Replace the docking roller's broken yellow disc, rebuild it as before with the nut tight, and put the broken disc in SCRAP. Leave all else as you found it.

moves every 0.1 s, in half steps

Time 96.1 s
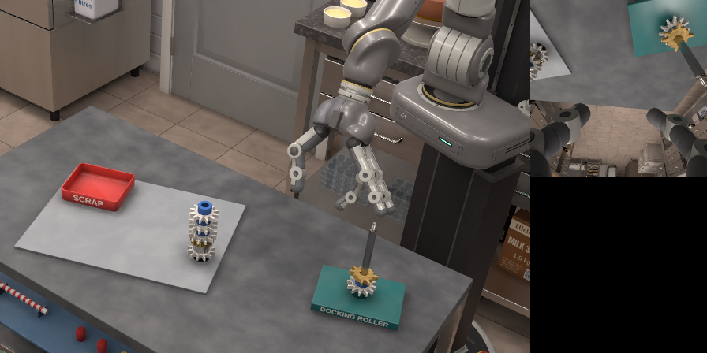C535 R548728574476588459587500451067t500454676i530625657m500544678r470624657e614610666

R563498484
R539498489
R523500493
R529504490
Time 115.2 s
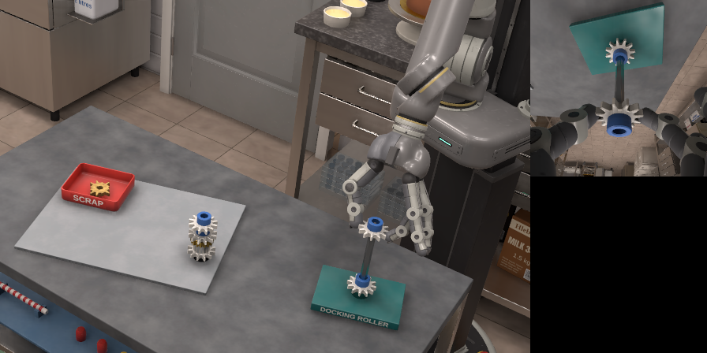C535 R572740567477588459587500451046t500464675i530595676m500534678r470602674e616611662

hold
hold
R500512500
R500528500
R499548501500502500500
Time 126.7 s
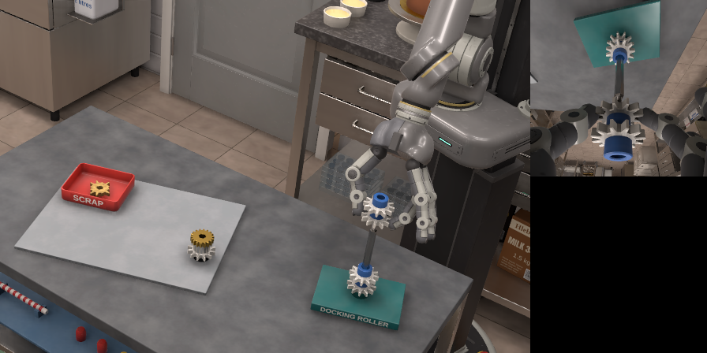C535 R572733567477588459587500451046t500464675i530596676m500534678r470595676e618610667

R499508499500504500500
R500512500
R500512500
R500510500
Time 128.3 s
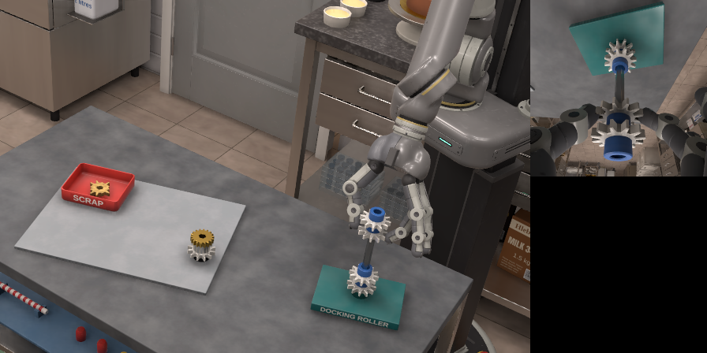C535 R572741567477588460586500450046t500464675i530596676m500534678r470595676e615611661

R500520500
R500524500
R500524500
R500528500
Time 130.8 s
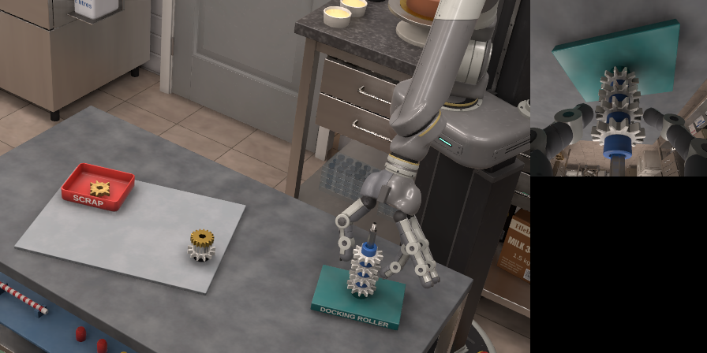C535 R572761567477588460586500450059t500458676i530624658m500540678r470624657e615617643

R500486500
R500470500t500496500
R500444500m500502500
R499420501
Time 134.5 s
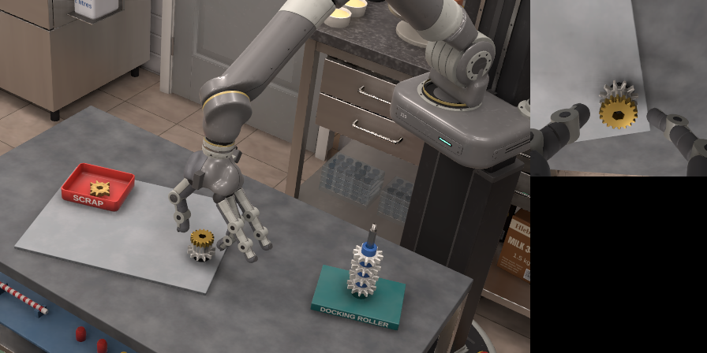C535 R493770589492599485587500450068t500454676i530625657m500544678r470624657e563642644

R501540499t500502500i500501500m500498500r500501500e488518492
R500532500t500506500i500498502m500492499r500498502e490514495
R499522501t500501500i500499500m500501500r500500499e493510495
R500512500i500500499
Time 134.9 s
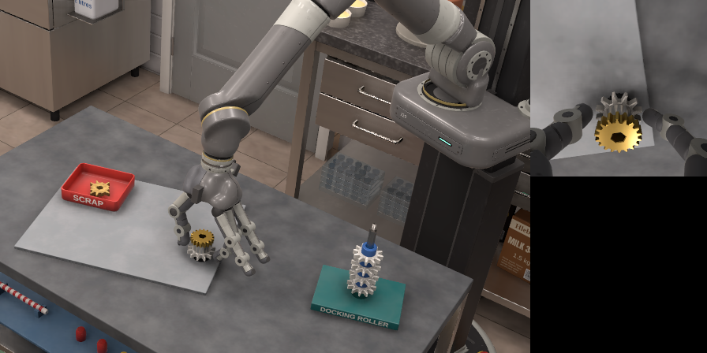C535 R493777588492599485587500450058t500457676i530622659m500539678r470623659e561645642

Ri500504496r500503497
Rt500499500i500505496r500503497
Rt500504500m500496500r500504496
Rt500505500i500503497m500495500
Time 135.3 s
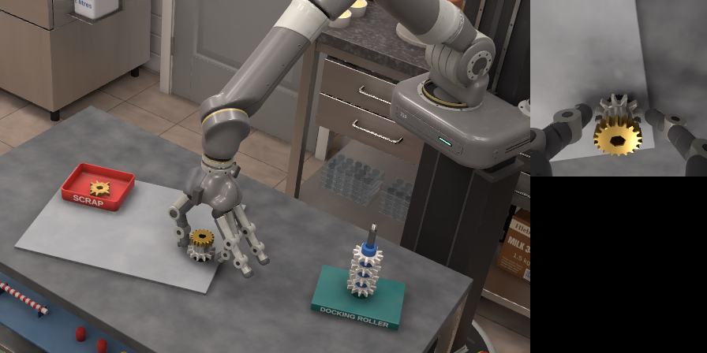C535 R493778588491599485587500450061t500457676i530624658m500541678r470620661e560645642

Rm500495500
Rt500505500m500495500
Rt500505500m500495500
Rt500500501m500495500
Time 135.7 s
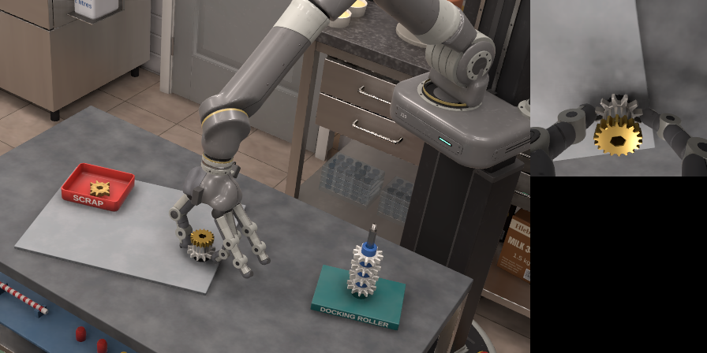C535 R493778588491599485587500450050t500462676i530624657m500535678r470620661e560645642

Rt500502499m500496499
Rt500508498i500495505m500488497r500502498
Rt500514496i500493506m500480494r500498502
Rt500515496i500493506m500479494r500495504
Rt500516496i500492506m500478494r500494505
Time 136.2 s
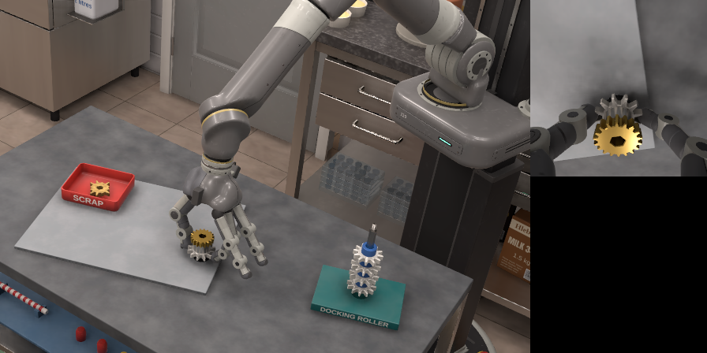C535 R493778588492599485587500450047t500463675i530619662m500533677r470617664e560645642

Ri500492506r500493505
Ri500492506r500494504
Ri500492505
Ri500492505
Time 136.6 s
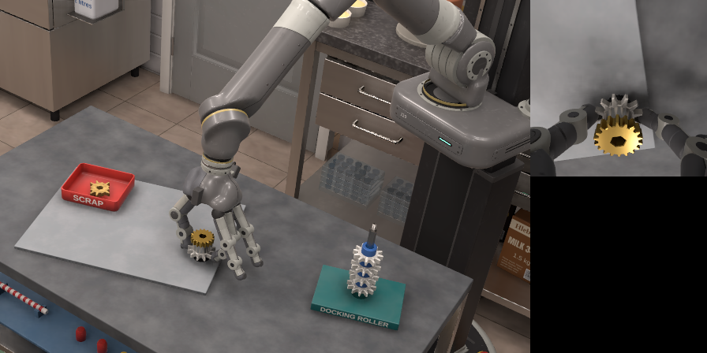C535 R493778588492599485587500450046t500464675i530609669m500533678r470606672e560645642

R501496501
R503486500i500494503r500503498
R506474497
R523458493t500514497i500496502
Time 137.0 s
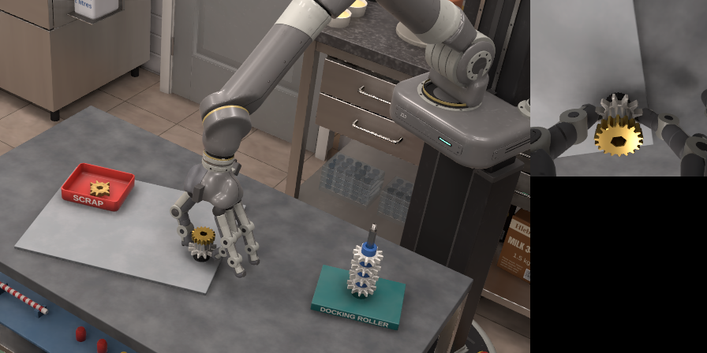C535 R494775588491599485587500450046t500464675i530601674m500534678r470604673e562644643

R542442489i500495502
R558430483
R568428482
R569430481500498500500i500498501
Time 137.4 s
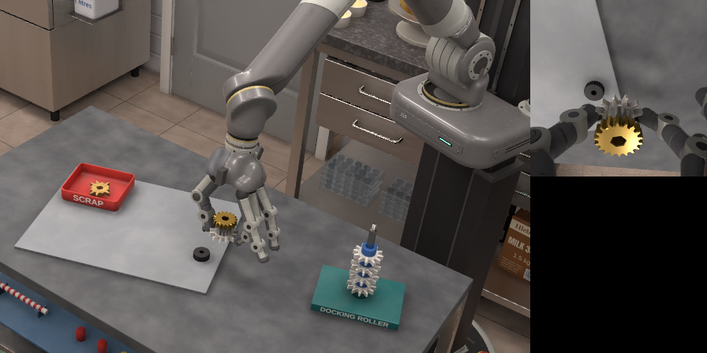C535 R506762585491598485587500450046t500464675i530596676m500534678r470604673e573633645

R568430482
R569428481
R570428480
R570430480
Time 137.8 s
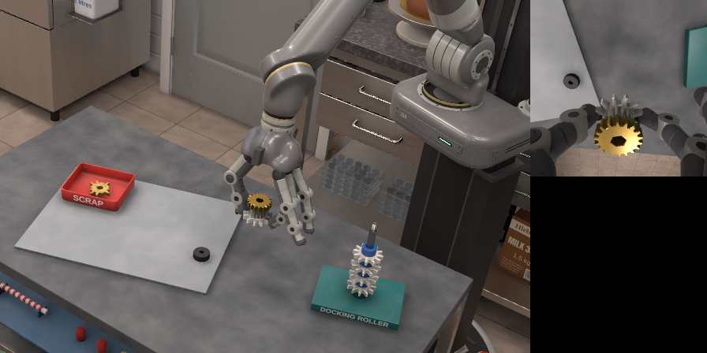C535 R521746581490598484587501451046t500464675i530595676m500534678r470604673e586623649

R570430480
R569430481
R572434481
R579444477
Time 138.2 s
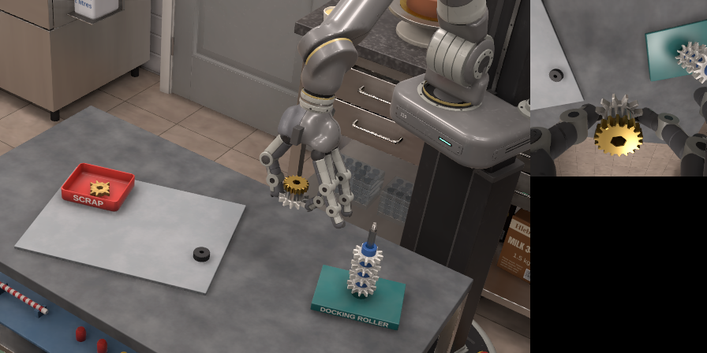C535 R536731577491598484587500451046t500464675i530595676m500534678r470604673e599616654

R585454475
R589468474
R592482474
R593496475
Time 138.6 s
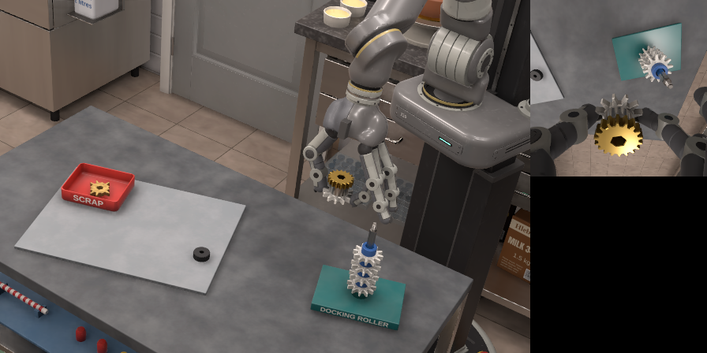C535 R556724571491598485587500451046t500464675i530595676m500534678r470604673e608613658

R586504476
R565522482
R543536488
R522536494
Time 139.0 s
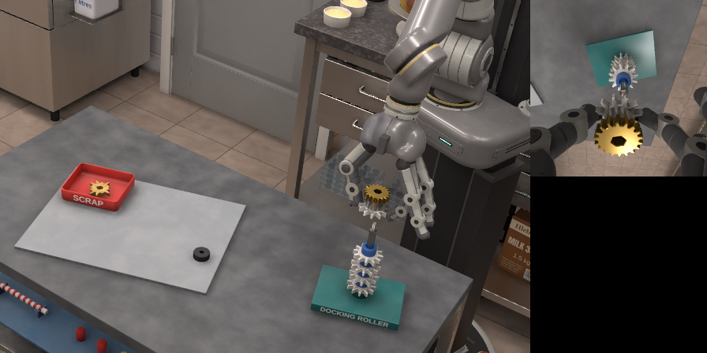C535 R571729567491598485587501450046t500464675i530595676m500534678r470604673e611613657

R509526498
R501514501
hold
hold
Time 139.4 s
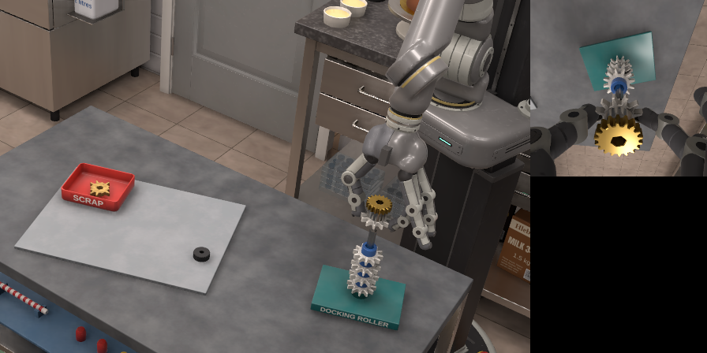C535 R572733567491598485587500451046t500464675i530595676m500534678r470604673e610613655

hold
hold
R500502500
R500508500
R500510500
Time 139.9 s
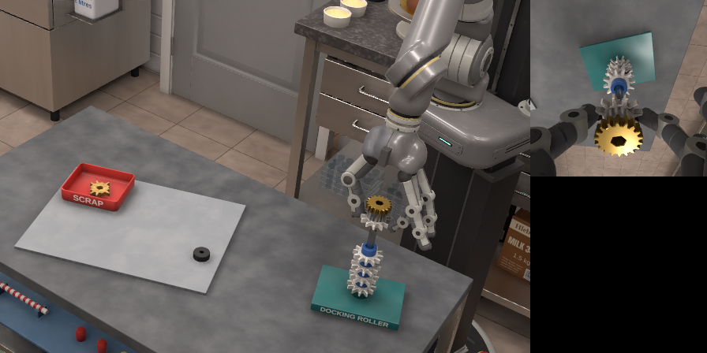C535 R572734567491598485587500451046t500464675i530595676m500534678r470604673e610613655

R500510500500498500500
R500510500
R500510500
R500508500
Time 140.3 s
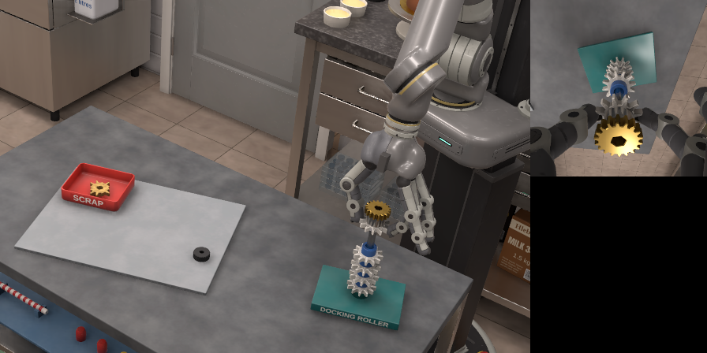C535 R572737566491599485587500451046t500464675i530595676m500534678r470604673e609614653

R501508501
R501510501
R500510500
R499510501
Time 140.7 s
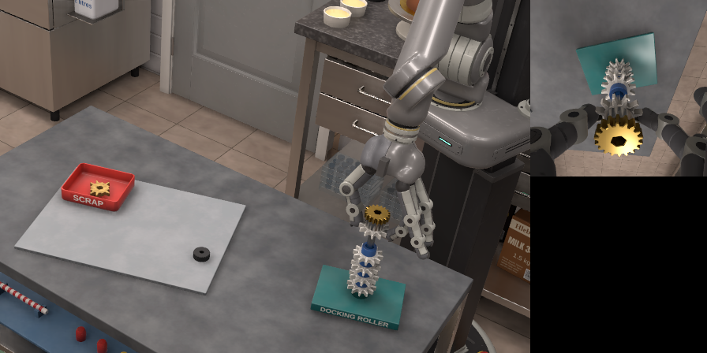C535 R572739566491598485587500451046t500464675i530595676m500534678r470604673e608615652

R499508501
R500506500
hold
hold
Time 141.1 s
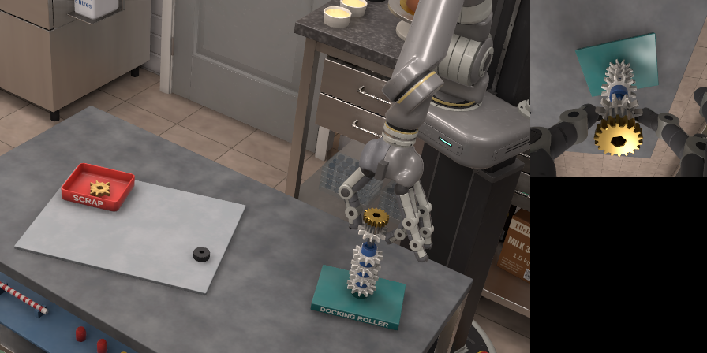C535 R572740567491599485587500451046t500464676i530595676m500534678r470604673e608615652

R500504500
R500512500
R500516500
R500518500
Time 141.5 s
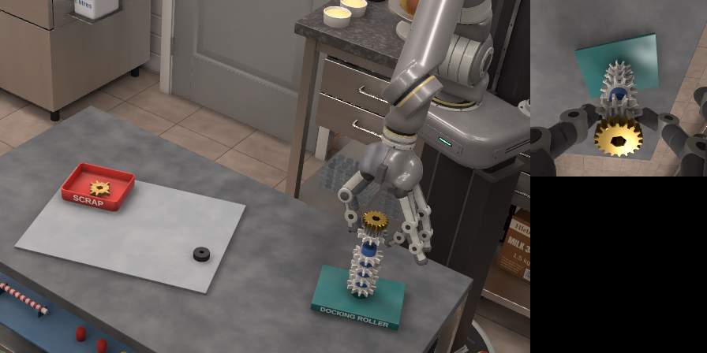C535 R572743566491599485587500451046t500464676i530595676m500534678r470605673e607615650

R500518500
R500520500
R500518500e502504487
R500514500t500511498m500483496
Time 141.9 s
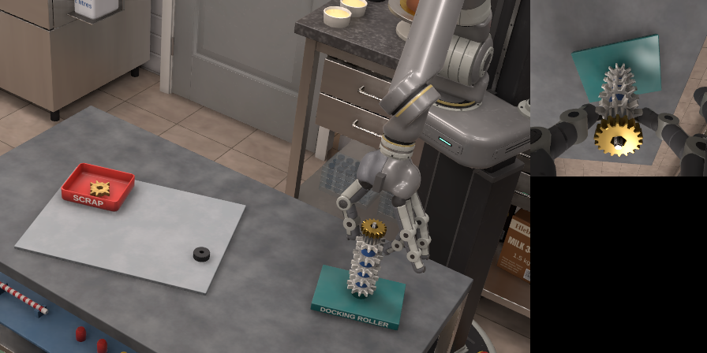C535 R572747566491599485587500451046t500464676i530595676m500534678r470605672e606616648

R500508500t500504499m500494499r500501499
Rt500499500m500501500r500501500
Rt500498500m500502500
R500500500t500497500m500503500r500502499
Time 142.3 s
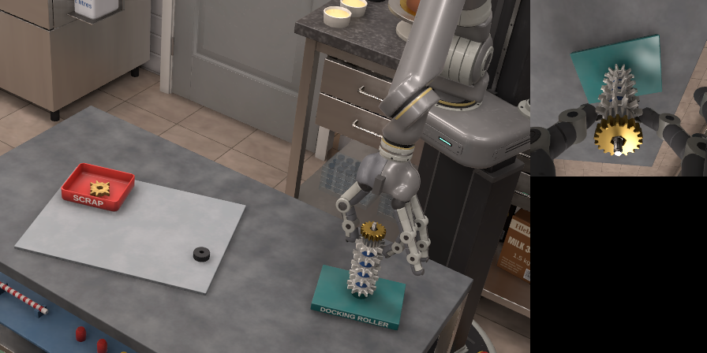C535 R572748566491598485587500451050t500462676i530595676m500536678r470604673e606617647

Rt500496500m500504500r500501500
Rt500495500i500514492m500505500r500510493
Rt500497500i500519489m500503500
Ri500520488r500515489
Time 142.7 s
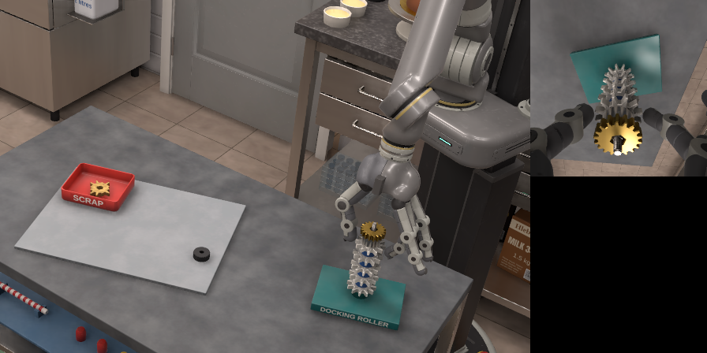C535 R572748566491598485587500451059t500458676i530606670m500540678r470609670e606617647

Ri500517488
Rr500508493
Ri500507494r500505496
Rr500505496
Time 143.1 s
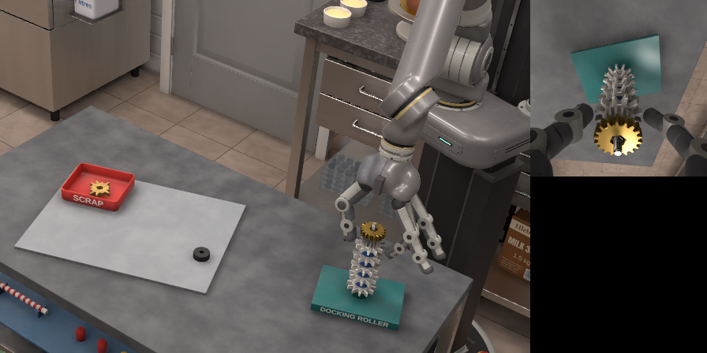C535 R572748566491598485587500451059t500458676i530622659m500540678r470617663e606617647

Rr500508493
Rr500505496
R500498500r500503497
R500488500
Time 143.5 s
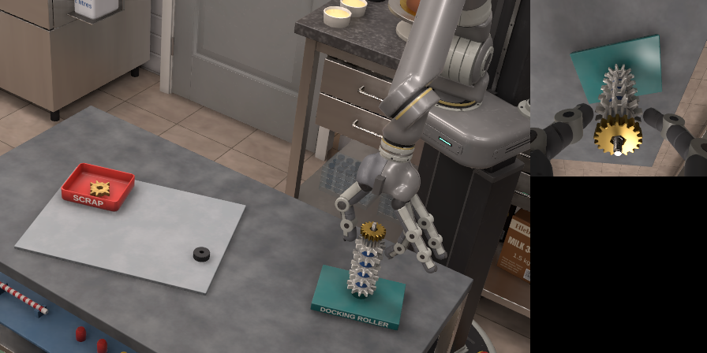C535 R572748566491598485587500451059t500458676i530624657m500540678r470623658e606617647

R500472500
R499448501
R494428503
R478422506
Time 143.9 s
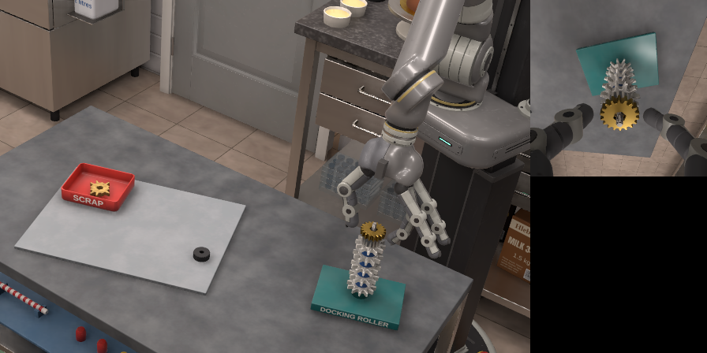C535 R571738567491598485587500451059t500458676i530624657m500540678r470624657e609614653

R461430511501500499500t500504500m500496500
R445450514503500497500t500505500m500495500
R441472515506500497500m500495500
R454488512t500501500m500499500
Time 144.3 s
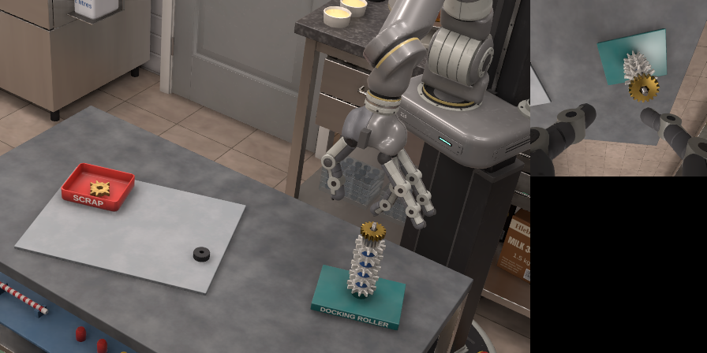C535 R561726570493599486588500452051t500461676i530624657m500536678r470624657e608613656

R470496508t500505499i500498502m500493499r500498502
R473500508501502499500t500503500i500501499m500498500r500501500
R464504511503502497500t500505499i500499501m500492498r500498501
R441510515504500499500t500500501i500501499m500501500r500501499
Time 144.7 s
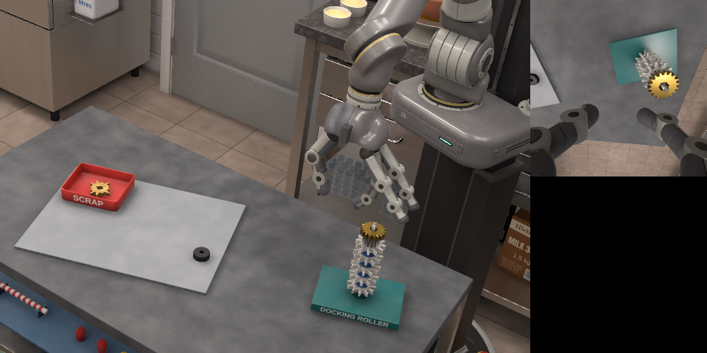C535 R553726572494599488587500451043t500465675i530624658m500532677r470624658e605614655

R424516520504500499500m500502501
R415530522506500497500i500501499r500505496
R414542524
R415554522504500499500r500502498
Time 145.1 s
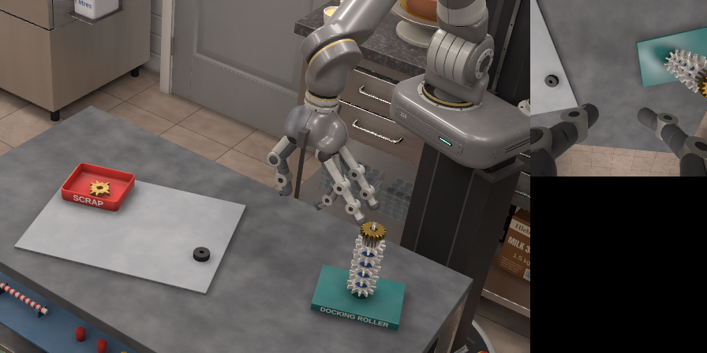C535 R536732576495600492587500451046t500464676i530624657m500533678r470624657e595619650

R421558523504500499500
R422562521504500499500
R422562521503500497500
R424562523503500497500
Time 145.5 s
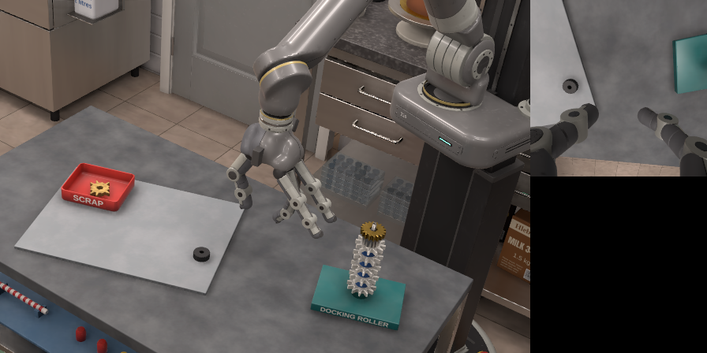C535 R518746581498600496587500451046t500464676i530625657m500533678r470625657e582628644

R424562523503500500500
R424562520503500500500
R425562519503500500500
R432558518503500500500
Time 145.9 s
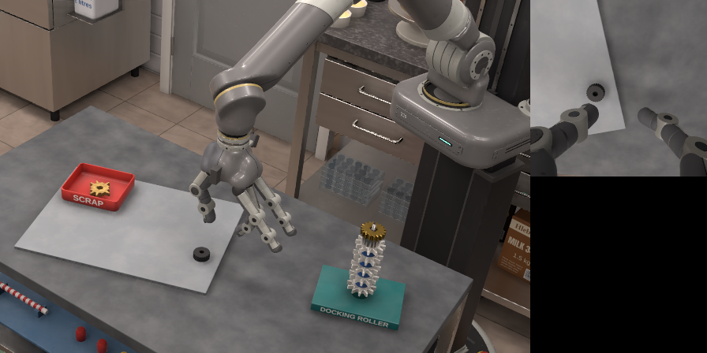C535 R502760586500600499587500451046t500464676i530625657m500533678r470625657e568639640

R444550515503500500500e461550484
R466538509e477534486
R487528504
R499514501
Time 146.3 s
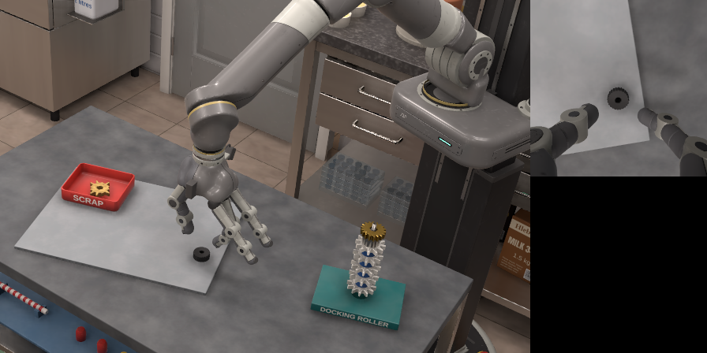C535 R493769588500600500587500451046t500464676i530625657m500533678r470625657e562648637

hold
hold
hold
hold
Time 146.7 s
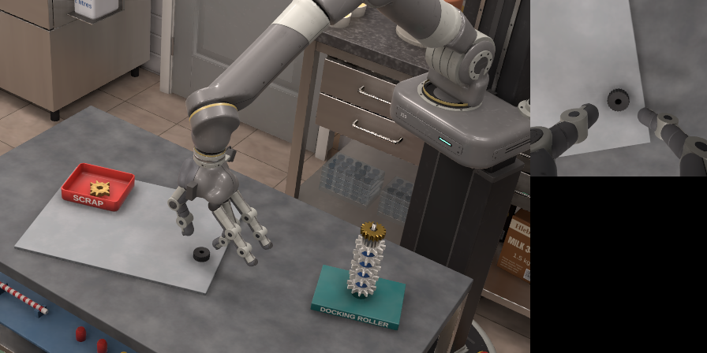C535 R493769588500600500587500451046t500464676i530625657m500533678r470625657e562648637

R500510500
R500520500t500501500m500499500
R500532500t500504499i500499501m500494499r500498502
R500538500t500501500i500501500m500499500r500499500
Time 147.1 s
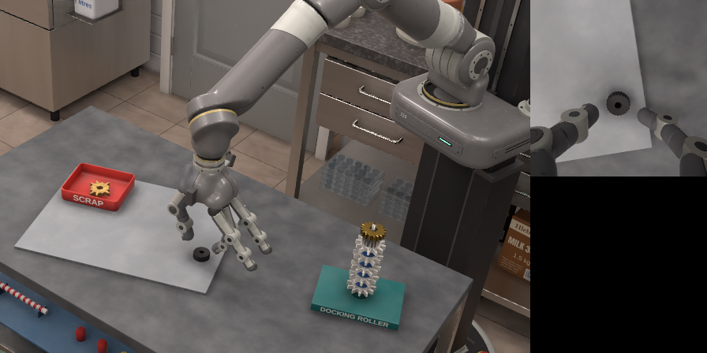C535 R493773588500600500587500451044t500465676i530624657m500532678r470625657e560650637

R500536500t500505499i500498502m500494499r500498502
R499526501t500501500i500499500m500501500r500501499
R499512501500500500500i500500499
Ri500504496
